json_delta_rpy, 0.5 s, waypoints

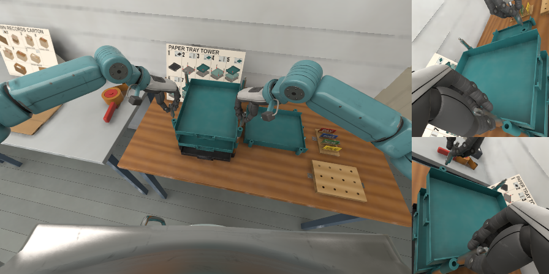R 476 -114 291, 0 0 -100, 76 65 0, 8, tips 15 33 124, 24 55 125, 7 58 126. L 510 139 292, 0 -1 -100, -62 78 0, 8, tips 15 -35 125, 24 -57 126, 7 -59 125. Base. Camera 104 2 716, 56 2 -83, 3 -100 0

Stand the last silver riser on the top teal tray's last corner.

{"right": {"position": {"x": 0.2, "y": 0.1, "z": -9.0}, "grip": 0.04, "thumb": {"thumb_x": 0.0, "thumb_y": 2.6, "thumb_z": -0.7}, "index": {"index_x": -0.3, "index_y": -1.1, "index_z": -0.4}, "middle": {"middle_x": -0.1, "middle_y": -1.6, "middle_z": -0.7}}, "left": {"position": {"x": 0.8, "y": 1.1, "z": -10.2}, "rotation": {"roll": 0.0, "pitch": -0.1, "yaw": 0.0}, "grip": 0.00, "thumb": {"thumb_x": 1.4, "thumb_y": -4.8, "thumb_z": -1.1}, "index": {"index_x": -0.6, "index_y": 2.9, "index_z": -1.1}, "middle": {"middle_x": -0.1, "middle_y": 0.6, "middle_z": -0.8}}, "base": {"forward": 0.1, "left": -0.1, "turn_left": 0.0}}
